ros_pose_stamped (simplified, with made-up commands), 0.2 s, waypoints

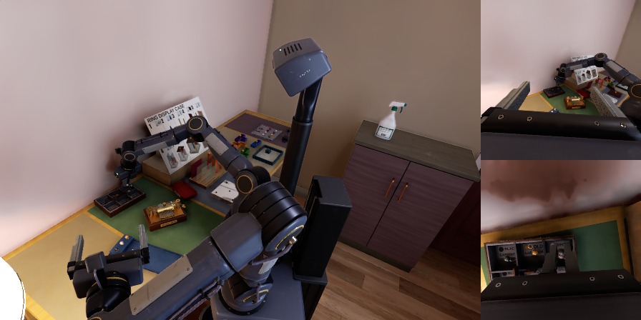R 658 -374 905, 26 -16 -95, -53 -85 0, 12. L 369 266 1294, 41 -91 -7, -91 -41 0, 110. Base. Camera 112 656 1779, 1 -84 -54, -99 -7 10
right_pose: {position: {x: 0.6576, y: -0.3736, z: 0.9048}, orientation: {x: 0.949, y: -0.274, z: 0.147, w: 0.043}}
right_gripper: {position: 0.0116}
left_pose: {position: {x: 0.3694, y: 0.2665, z: 1.2941}, orientation: {x: 0.613, y: -0.399, z: 0.572, w: 0.370}}
left_gripper: {position: 0.1100}
base: {forward: 0.0000, left: 0.0000, turn_left: 0.000}

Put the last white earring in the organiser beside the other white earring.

right_pose: {position: {x: 0.6577, y: -0.3725, z: 0.8802}, orientation: {x: 0.949, y: -0.273, z: 0.150, w: 0.043}}
right_gripper: {position: 0.0088}
left_pose: {position: {x: 0.3693, y: 0.2663, z: 1.2942}, orientation: {x: 0.613, y: -0.399, z: 0.573, w: 0.370}}
base: {forward: 0.0000, left: -0.0001, turn_left: 0.000}
